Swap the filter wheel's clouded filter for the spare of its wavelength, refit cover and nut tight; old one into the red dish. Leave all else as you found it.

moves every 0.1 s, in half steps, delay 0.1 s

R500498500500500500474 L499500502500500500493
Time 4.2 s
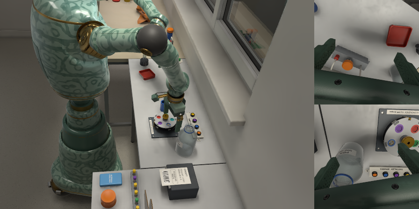C542 R531719468499600500462500592110e503605438 L514708573500600500461500592110e476638632

R498472499 L481500521
R497432500500500500460 L455498551500500500492
R493406508500500500474 L437498572
R485400514500500500482 L431500581500500500493
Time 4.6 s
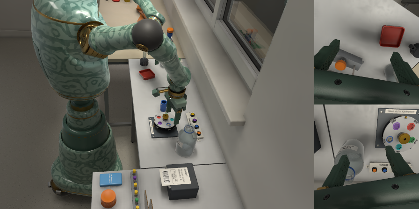C542 R531710468499600500462500592058e499600437 L508708580500600500461500592095e473638638

R481404518 L433500579
R477408523e441462491 L434498578502500501492
R478432518e455480490 L434500578
R488470508e481492497 L433500577502500501493
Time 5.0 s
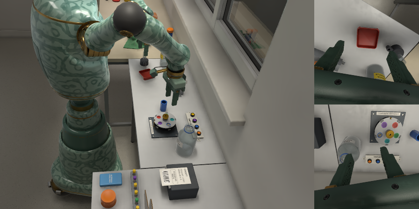C542 R527690472500600500462500592050e486589436 L493708597500600500461500592080e459636655

R497494503e497498500 L434500578
Re503500500 L436500579502500501497
L433500579
L431498578
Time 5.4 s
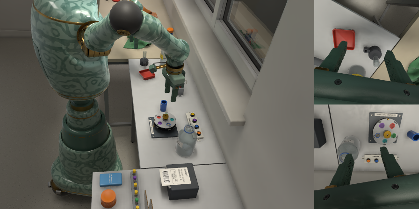C542 R527688473499600500462500592050e484588436 L479708614501600500461500592070e440634668

L431500578
L436500579
L451500558
L478500526
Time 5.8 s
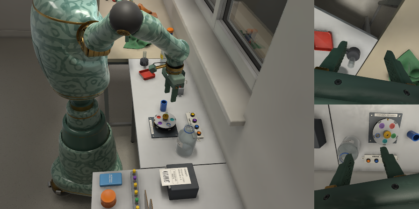C542 R526688473499600500462500592050e484588436 L465708631501600500461501592070e415634676

hold
hold
hold
hold
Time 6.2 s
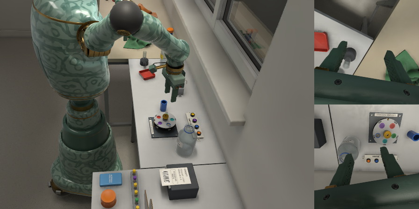C542 R527688473499600500462500592050e484588436 L464709632500600500461500592070e410634676

L497498500
R498498499 L499498502
hold
hold
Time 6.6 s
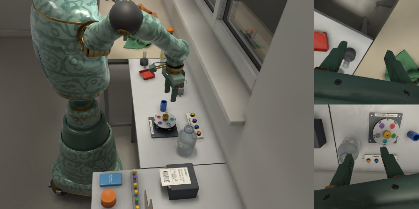C542 R526688473499600500462500592050e484588436 L464708633500600500461500592070e410634676

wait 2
R498498499500504500500
R497498497500510500500
R497498495500516500500e494504492
R497496492500522500500
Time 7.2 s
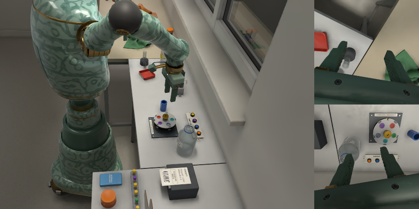C542 R526687472499600500465500594050e483587436 L464708633500600500461500592070e410634676

R496496489500528500500e488508487
R495496488500534500500e486512482
R495498488500540500500e486512480
R493498486501546498500e483512480
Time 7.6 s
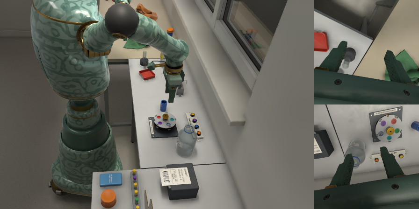C542 R525687470499600500485500599050e481589433 L464708633500600500461500592070e410635676

R492498485503552500500e482514478
R491498486502556501500e480516477
R489498485502562501500e480520477
R488500487503566503500e479524476
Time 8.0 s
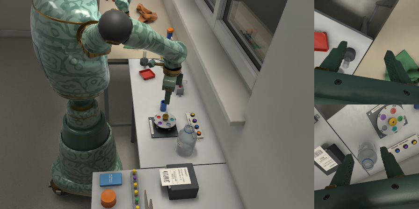C542 R524686467499600501524499597050e477592428 L464708633500600500461500592070e410634676

R488500487503568503500e480526474
R488504489503572505500e483528474
R487504491503576505500e481530476
R487506494503580505500e481534476
